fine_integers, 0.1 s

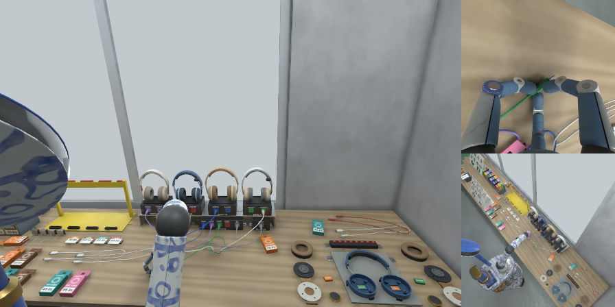R 433 154 4, -28 36 -89, 40 89 23, 11, tips 0 -12 132, 15 9 132, -10 6 133. Base. Camera -312 -239 784, 94 8 -33, 7 -100 -4
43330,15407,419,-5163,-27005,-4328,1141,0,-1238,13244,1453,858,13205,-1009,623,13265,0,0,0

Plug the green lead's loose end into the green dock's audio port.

43378,15363,-8,-5183,-27009,-4307,809,0,-1438,13244,1082,634,13303,-885,535,13321,3,-8,-3
